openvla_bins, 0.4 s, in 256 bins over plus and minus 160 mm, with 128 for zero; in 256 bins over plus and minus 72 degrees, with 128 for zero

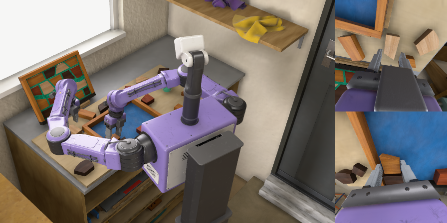R -256 114 1994, -16 82 55, 65 -33 68, 51. L -461 52 2016, -6 76 65, -60 50 -63, 49. Base. Camera 1457, 5 -75 -65

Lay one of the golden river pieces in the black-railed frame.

125 130 125 126 126 130 139 128 128 128 128 128 128 134 128 128 128
